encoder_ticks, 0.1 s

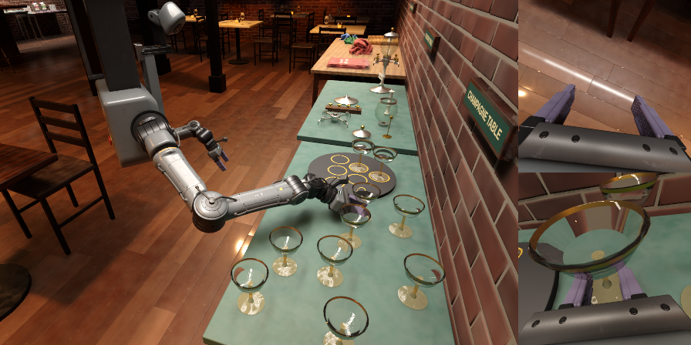R joints 13 68 -15 89 -12 -44 -97, 611 -668 770, 73 -54 -41, -59 -80 0, 42. L joints -1 26 0 104 -66 -50 -136, 468 254 530, 42 -25 -87, -54 -84 -2, 94. Torso joints 171. Base. Camera -103 -1234 1450, 40 75 -53, 88 -48 -1
2194,2824,1881,3056,1910,1545,944,42,2040,2338,2043,3230,1298,1484,503,94,171,0,0,2048

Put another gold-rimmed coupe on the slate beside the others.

2195,2823,1884,3056,1903,1545,948,3,2040,2338,2043,3230,1298,1484,503,94,171,0,0,2048
